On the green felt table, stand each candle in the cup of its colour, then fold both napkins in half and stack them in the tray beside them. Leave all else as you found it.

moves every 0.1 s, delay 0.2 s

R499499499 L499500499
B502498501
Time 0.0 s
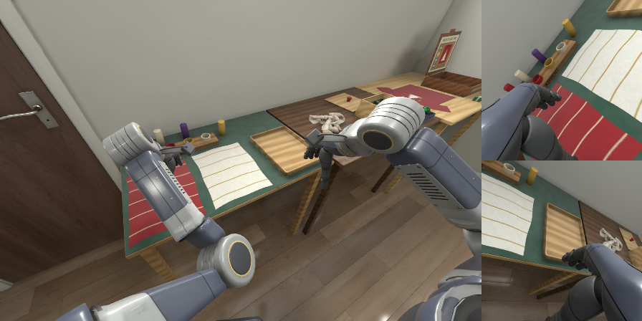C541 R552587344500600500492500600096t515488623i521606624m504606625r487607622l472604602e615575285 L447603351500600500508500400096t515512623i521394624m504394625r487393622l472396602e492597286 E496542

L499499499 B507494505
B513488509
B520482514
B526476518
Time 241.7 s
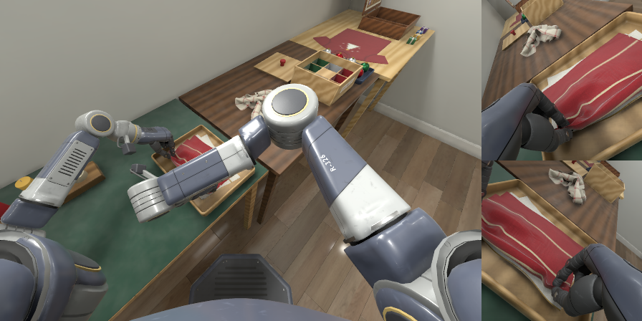C555 R468629317494599510559496581000t516540623i520553624m507545563r490543557l478542551e523556316 L436629351511599496426506433000t515463625i517449626m507455563r490458556l478458551e386594266 E500555

R500499497t500481502i497520501m500500506r500499504l500499504 L499498497t500517499i498478499m500499507r500501505l500502505
R499498497i498514501m500501504r500500502 L499498497t500515500m500500506l500501502
R499497498t500495500i499505500r500500502l500500502 L499497497t500506500i499495499r500500502l500500502
R499496498m500500503l500500502 L499495497m499500501
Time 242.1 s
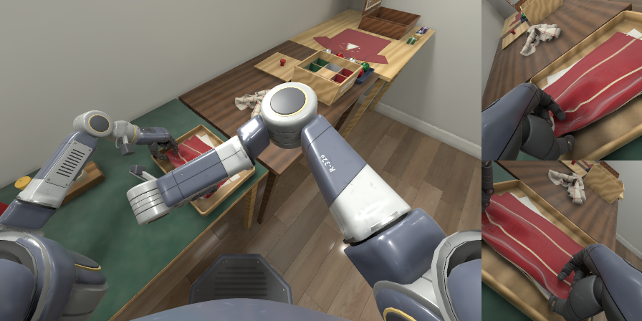C555 R468629316495599510559495581022t515521624i515573625m507544572r490541563l478540557e522555316 L435629350510599496426505432022t515479624i515427625m507456574r490459563l478461557e386594265 E500555

R499494498 L499493497m499500500r500500502
R499490498r500499501 L499490497r500500502l501500501
R500486497r500499501 L499487497i500501500
R500481497l501499501e499489499 L499481498
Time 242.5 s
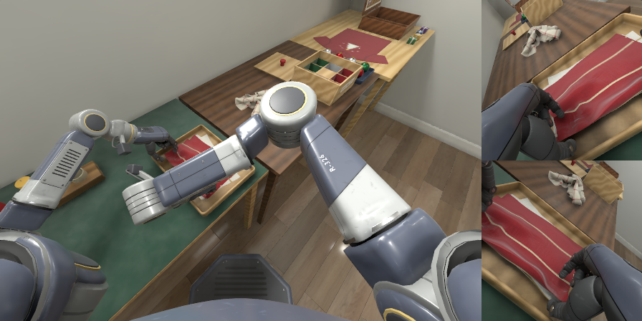C555 R467626316495599510559495581022t515521624i515573625m507544574r490541565l478540559e521554316 L434626349510599496426505433023t515479624i515427625m506456574r490460565l479461559e385593264 E500555

R499477498e500478498 L499476498
R499473498e498469495 L500473498
R500472497e499465493 L500472497
R500475497e500473494 L500474498
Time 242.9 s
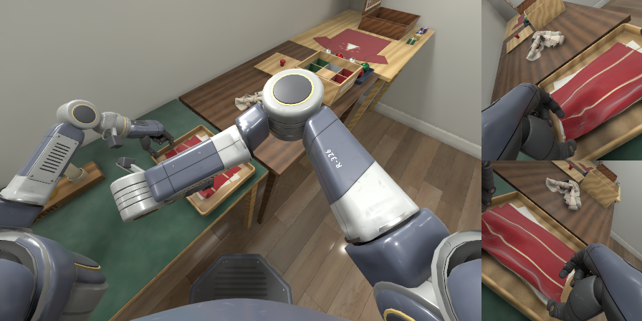C555 R467617315494599511559495581022t515521624i515573625m507544574r490540566l479539559e521545315 L433617349510599496426505433022t515479624i515428625m506456574r490460566l479461559e383589266 E500555

R500480498e501487497 L500480498
R500488499e501495499 L501488499
Re500497499
hold
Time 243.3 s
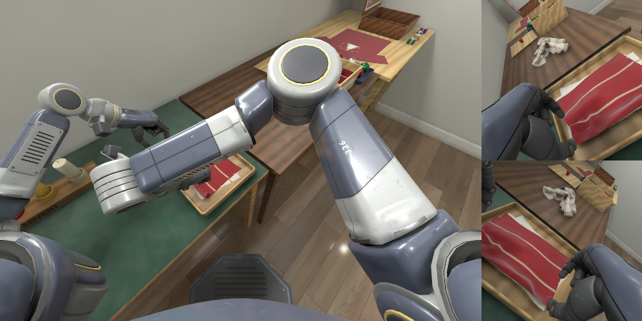C554 R466608315495599510559495581022t515521624i515573625m507544574r490540566l479539559e521537313 L433608349510599496426505433022t515479624i515428625m506456574r490460566l479461559e381585267 E500555

hold
L503502503499500502500
L506506508497499505500
L509511516494499508500
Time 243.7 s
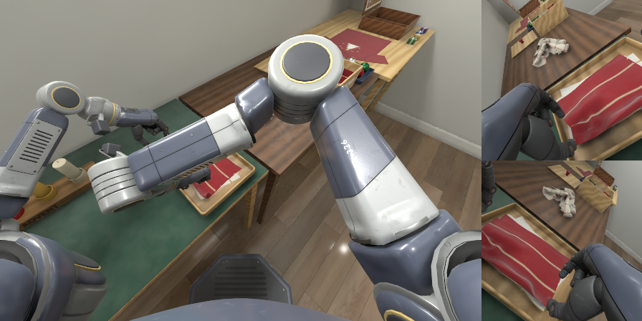C554 R466608315495599510559495581022t515521624i515573625m507544574r490540566l479539559e522536313 L434609350508600495426503432022t515479624i515428625m506456574r490460566l479461559e381584268 E500555

L513514522492499510500e509481537
L515516525491499512500e514479542
L515517526491499512500e520482543
L514518523492499512500
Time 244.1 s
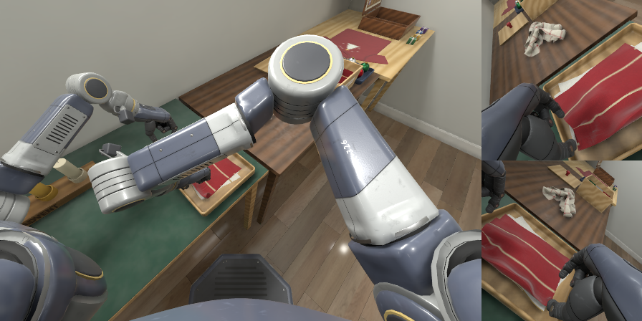C555 R466608315495599510559495581022t515521624i515573625m507544574r490540566l479539559e521536313 L438616359493598482429482432022t515479624i515428625m506456574r490460566l479461559e385577283 E500555

L511518519493499511500
L508519513495499508500
L505518508
L503517503500500501500
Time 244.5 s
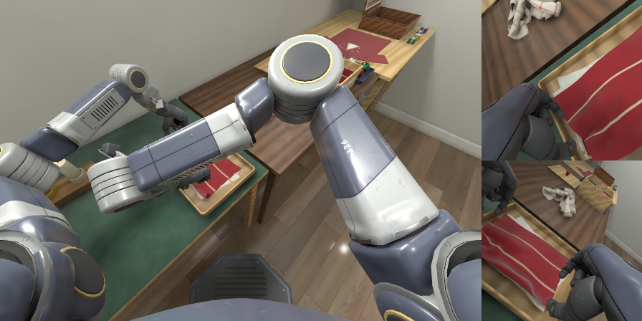C555 R466608314495599510559495581022t515521624i515573625m507544574r490540566l479539559e521536312 L442624367480594472433466434022t515479624i515428625m506456574r490460566l479461559e395572298 E500555

L502514501
L502509500
L501505499
hold
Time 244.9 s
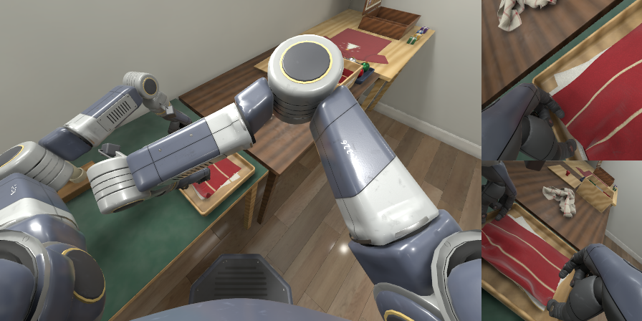C555 R466608314495599510559495581022t515521624i515573625m507544574r490540566l479539559e521536312 L442630368480594472433466434022t515479624i515428625m506456574r490460566l479461559e397575299 E500555

hold
hold
L501501499
hold
L501501499
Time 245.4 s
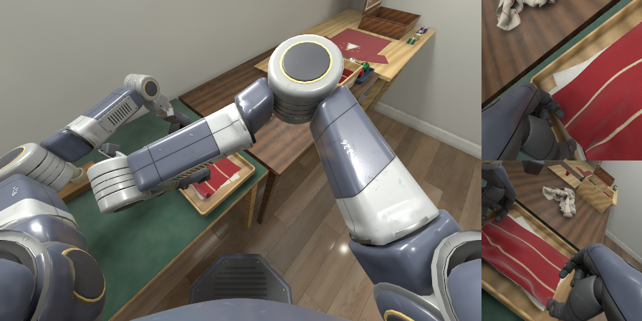C555 R466608314495599510559495581022t515521624i515573625m507544574r490540566l479539559e521536313 L442630368480594472433466434022t515479624i515428625m506456574r490460566l479461559e397576299 E500555

Li500499501
hold
hold
L500501498
L500502498i500498500
hold
Li500497500
hold
Li499497501
hold
Li499497501
L500503498i499496500
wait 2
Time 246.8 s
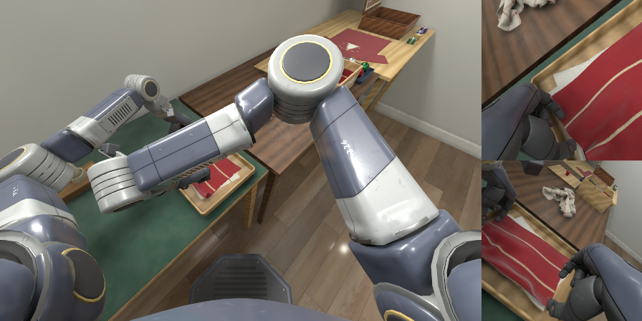C554 R466608315495599510559495581022t515521624i515573625m507544574r490540566l479539559e521536313 L442631368480594472433467434022t515479624i515429625m506456574r490460566l479461559e397576299 E500555

hold
L500501499i500495501
L501500499
L504500501
L507501503i499495501e506496507
L508501505
L508501505
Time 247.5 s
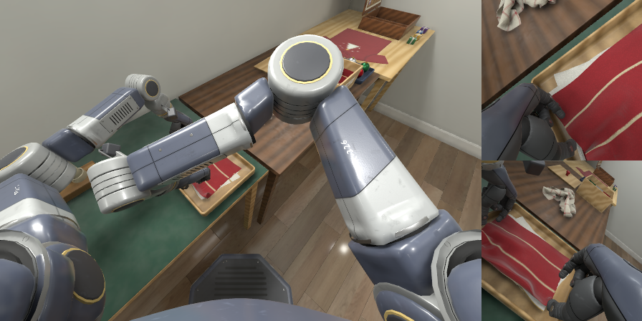C554 R466608315495599510559495581022t515521624i515573625m507544574r490540566l479539559e521536313 L444631369480594472433466434022t515479624i515429625m506456574r490460566l479461559e398576300 E500555

L509501505i499494501
L507501504
L504501502i499493501
hold
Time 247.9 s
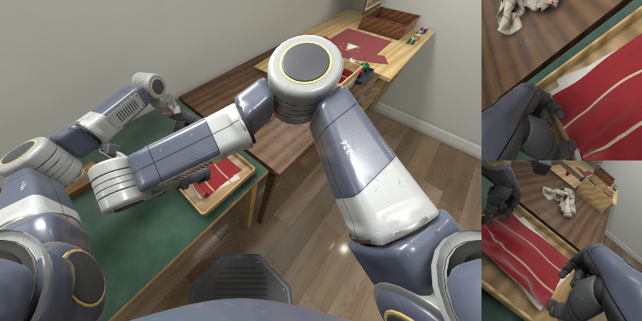C554 R466608315495599510559495581022t515521624i515573625m507544574r490540566l479539559e521536313 L446631371480594472433466434021t515479624i515429625m506456574r490460566l479461559e401575302 E500555

L502501500
Li499493500
hold
Rt500495500i500505500 L500501499t500503500i499488500
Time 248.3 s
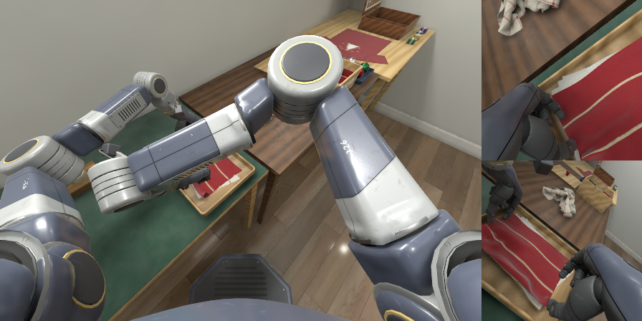C554 R466608315495599510559495581022t515521624i515573625m507544574r490540566l479539559e521536313 L447631372480594472433466434022t515479624i515428625m506456574r490460566l479461559e401575303 E500555

Rt500488500i500511500 L500499499t500512500i499479499
L500496498t500511500i499477499
L499491497i499479498
L499486497i500486499
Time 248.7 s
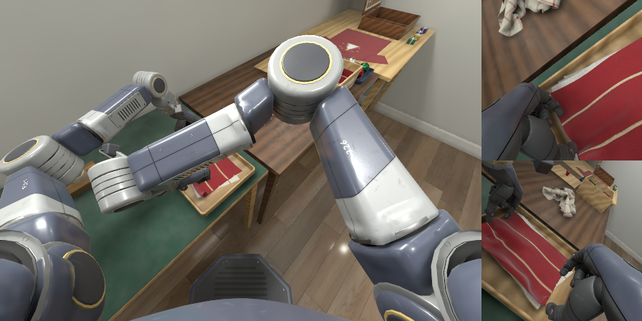C554 R466608315495599510559495581036t515512624i515582625m507544574r490540566l479539559e521536313 L447630371480594472433466434037t515488624i515416625m506456574r490460566l479461559e401575303 E500555

R503498498500499500500 L500482498i500499500
R505495497499498500500 L500478497i501510501
R507492495499497500500 L498468493i501512501e493484497
R509489494499495499500 L494460487502500499500e487482493
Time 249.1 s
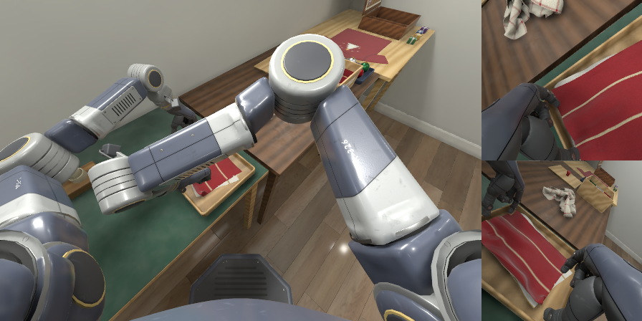C555 R467608314495599510558495581040t515509624i515584625m507544574r490540566l479539559e522536313 L446623370480594472433466434044t515491624i514407624m506456574r490460566l479461559e400572302 E500555

R512486493498494499500 L486461477505499495500e474492476
R514485492498494500500 L480467467508498492500i500502500e465502460
R514484491498493500500 L477473461509497491500
R515484491498493499500 L477477460509497491500
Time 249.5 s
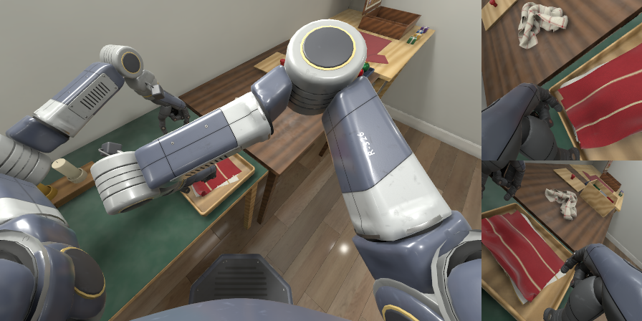C555 R472602311494600507551497586040t515509624i515584625m507544574r490540566l479539559e528531314 L440607361486597479432476431040t515491624i515415625m506456574r490460566l479461559e388567291 E500555

R513486493498494499500e517497504 L477478461509498491500
R511489495498495499500 L478480463508498492500
R508493496498496499500 L484485471505499494500
R505494497 L490490481503499496500e495506476
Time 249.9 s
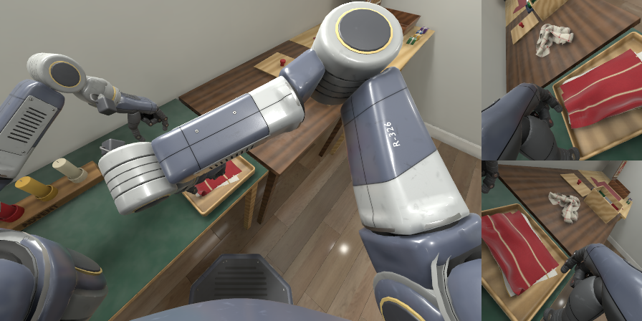C554 R478595309495600503541499591040t515509624i515584625m507544574r490540566l479539559e536528315 L430596343501600494433496425039t515491624i515416625m506456574r490460566l479461559e378575268 E500555

R503497498500499500500 L495496491
L499499497500500499500
hold
L501499500
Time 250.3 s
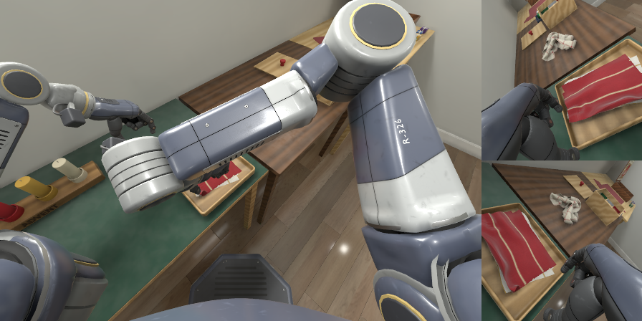C554 R478594308495600502540500592040t515509624i515584625m507544574r490540566l479539559e537528315 L428594340504600496434500425039t515491624i515416625m506456574r490460566l479461559e377576261 E500555

hold
hold
hold
hold
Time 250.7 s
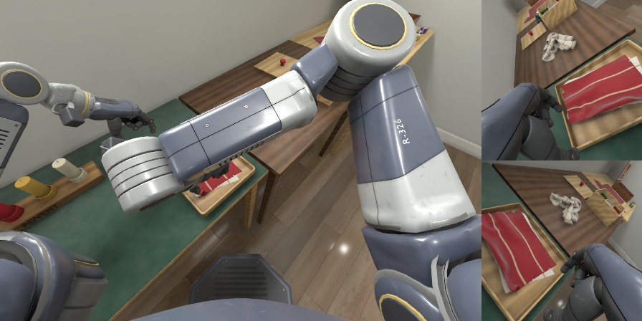C554 R478594308496600502540500592040t515509624i515584625m507544574r490540566l479539559e537528315 L428594340504600496434500425039t515491624i515416625m506456574r490460566l479461559e377576262 E500555

hold
hold
hold
hold
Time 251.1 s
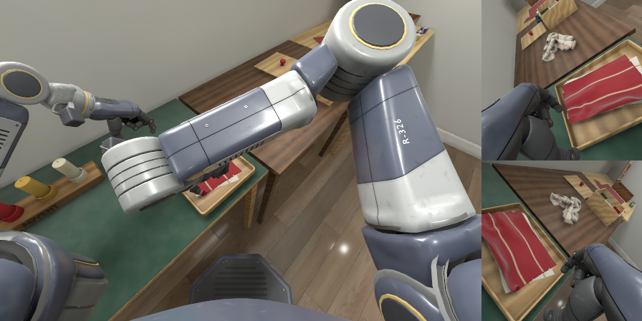C554 R478594308496600502540500592040t515509624i515584625m507544574r490540566l479539559e537528315 L428594340504600496434500425039t515491624i515416625m506456574r490460566l479461559e377576262 E500555

done
